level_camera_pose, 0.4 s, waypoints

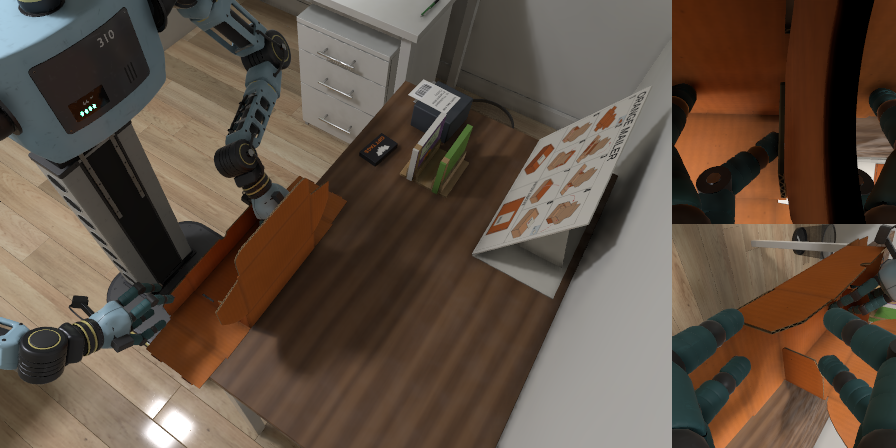R -336 904 383, 53 58 62, 37 -82 44, 50, tips 19 -33 131, 19 33 131, -19 33 131, -19 -32 131. L -76 950 581, 53 78 -34, 53 1 85, 110, tips 17 63 131, 19 -64 130, -19 -6 130, -19 8 130. Base. Camera 1776, 1 84 54, 100 -1 0
R416726346553558562537418544050t500500500i500500500m500500500r500500500 L481738395553578466553501585110t500500500i500500500m500500500r500500500 B500500500

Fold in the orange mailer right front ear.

R413726360553557563537418544050t500501501i500499500 L481740396553578467553500585108t502499500i500502502m500514492r500488495
